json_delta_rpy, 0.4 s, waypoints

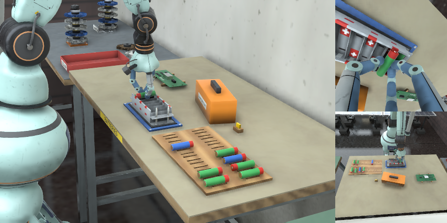R 360 66 65, 7 16 -99, 0 99 16, 10, tips 0 -24 147, 5 5 146, -6 5 146. Base. Camera -205 -1324 629, 39 83 -39, 91 -42 2

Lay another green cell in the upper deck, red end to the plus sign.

{"arm": {"position": {"x": 2.2, "y": -0.5, "z": -2.0}, "rotation": {"roll": 0.0, "pitch": 3.3, "yaw": 0.5}, "grip": 0.23, "thumb": {"thumb_x": 0.0, "thumb_y": -1.6, "thumb_z": 0.0}, "index": {"index_x": 17.5, "index_y": 8.5, "index_z": 0.6}, "middle": {"middle_x": -16.4, "middle_y": 8.5, "middle_z": 1.3}}}
